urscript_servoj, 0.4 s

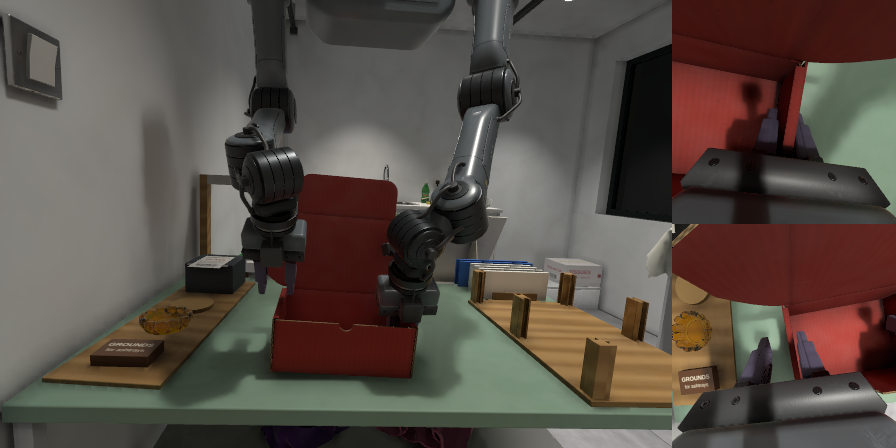R joints -10 -4 2 80 -32 -99 33, 244 -186 918, -46 0 -89, 2 100 -1, 36. L joints 15 -5 -39 34 -43 -63 74, 244 34 827, -39 4 -92, 2 100 3, 21. Torso joints 742. Base. Camera 833 -132 1100, -99 7 -12, 7 100 4
servoj([-0.1683, -0.0729, 0.0350, 1.3986, -0.5585, -1.7300, 0.5675]) # right
rq_move(156) # right
servoj([0.2684, -0.0874, -0.6849, 0.5979, -0.7454, -1.0984, 1.2830]) # left
rq_move(199) # left
set_torso([0.742])
set_base([0.000, 0.000, 0.0000])

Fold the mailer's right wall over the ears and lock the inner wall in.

servoj([-0.1387, -0.0545, -0.0100, 1.3126, -0.5345, -1.6765, 0.5863]) # right
servoj([0.2671, -0.0882, -0.6962, 0.6030, -0.7368, -1.0905, 1.2835]) # left
rq_move(194) # left
set_base([-0.001, 0.000, 0.0002])
